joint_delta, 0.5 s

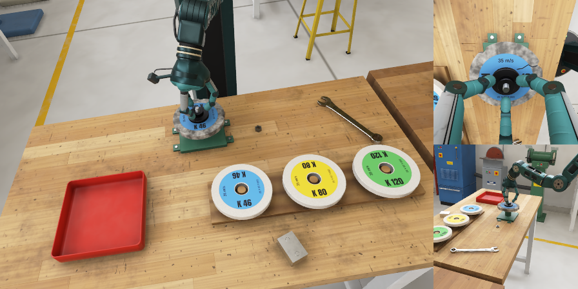R joints 25 25 84 -12 -71 -163, 524 -234 121, 0 0 -100, -73 68 0, 41, tips 0 -28 152, 25 14 152, -25 14 152. Torso joints 842. Base. Camera 1131 -343 697, -62 15 -77, 34 94 -9

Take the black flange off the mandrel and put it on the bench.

R498496481495524508499t500502500i499499500m501499500 B500500500
